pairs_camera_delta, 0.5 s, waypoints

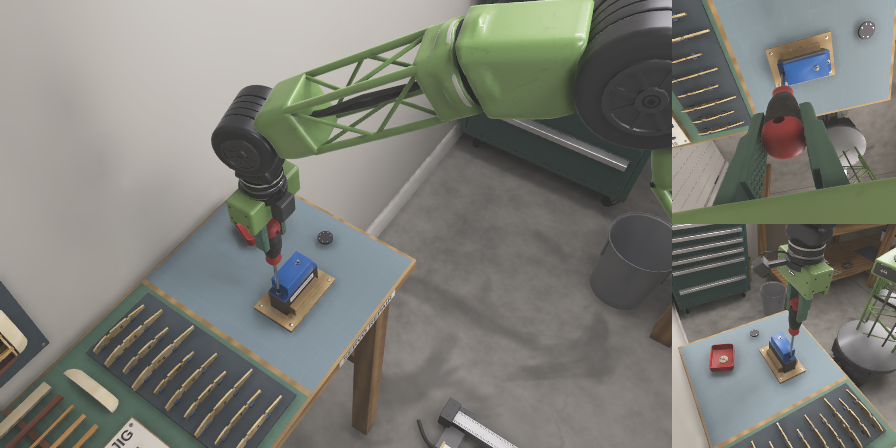R -104 25 994, 1 60 80, 57 -66 49, 31. Base. Camera 1886, -1 -62 -79

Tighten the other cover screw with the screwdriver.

position x=-1 y=+2 z=+1 rotation rx=+0.3 ry=+28.5 rz=+36.7 grip=-29 | base forward=+0 left=+0 turn_left=+0.0
